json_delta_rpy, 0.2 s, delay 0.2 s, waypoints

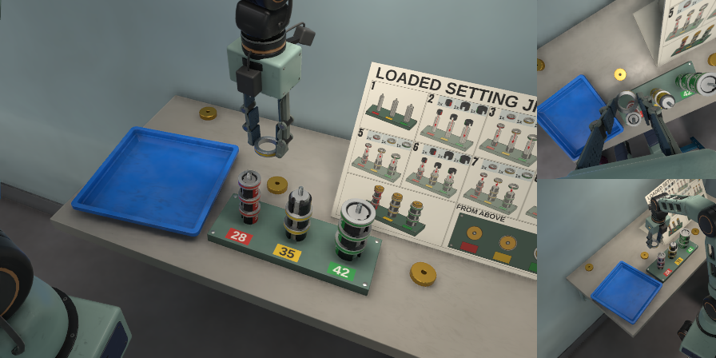R 446 -215 177, 9 -3 -100, -37 -93 0, 46. Base. Camera -133 -333 653, 70 14 -70, 22 -98 2

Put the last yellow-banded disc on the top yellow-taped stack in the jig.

{"arm": {"position": {"x": -60.2, "y": -63.2, "z": 0.1}, "rotation": {"roll": 0.0, "pitch": 0.1, "yaw": 0.0}, "grip": 0.27}, "base": {"forward": -0.3, "left": 0.0, "turn_left": 0.0}}
